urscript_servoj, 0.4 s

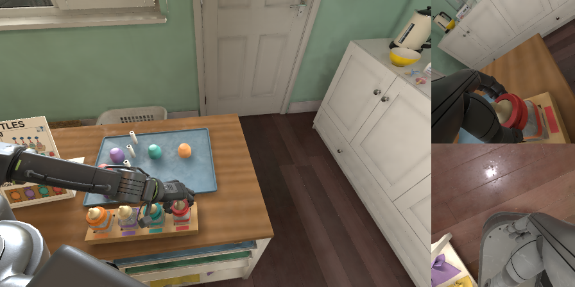R joints 0 26 -72 34 -28 12 -128, 181 -242 505, 47 68 -56, -40 -40 -83, 81, tips 13 -10 103, 18 89 104, 3 90 105, -11 90 102, -24 88 86. L joints 70 78 -118 128 22 -26 46, 347 236 871, 1 0 -100, -76 65 -1, 47, tips 13 -9 104, 20 -68 105, 5 -68 106, -9 -36 47, -18 -35 43. Torso joints 801. Base. Head 22 48. Camera 125 30 1469, 62 25 -74, 38 -93 0
servoj([0.0068, 0.4594, -1.2532, 0.5988, -0.4811, 0.2034, -2.2405]) # right
rq_move(0) # right
set_thumb([0.013, -0.010, 0.103]) # right
set_index([0.018, 0.089, 0.104]) # right
set_middle([0.003, 0.090, 0.105]) # right
set_ring([-0.011, 0.090, 0.102]) # right
set_little([-0.024, 0.088, 0.086]) # right
servoj([1.2260, 1.3676, -2.0593, 2.2364, 0.3805, -0.4488, 0.8049]) # left
rq_move(107) # left
set_thumb([0.013, -0.009, 0.104]) # left
set_index([0.020, -0.068, 0.105]) # left
set_middle([0.005, -0.068, 0.106]) # left
set_ring([-0.009, -0.036, 0.047]) # left
set_little([-0.018, -0.035, 0.043]) # left
set_torso([0.801])
set_base([0.000, 0.000, 0.0000])
set_head([0.3857, 0.8376])

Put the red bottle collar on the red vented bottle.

servoj([0.0072, 0.4601, -1.2546, 0.5999, -0.4811, 0.2028, -2.2392]) # right
servoj([1.2106, 1.3591, -2.0536, 2.2241, 0.3627, -0.4428, 0.8202]) # left
rq_move(154) # left
set_thumb([0.016, -0.034, 0.101]) # left
set_index([0.019, -0.055, 0.103]) # left
set_middle([0.005, -0.057, 0.103]) # left
set_base([0.000, 0.000, -0.0007])
set_head([0.3878, 0.8378])
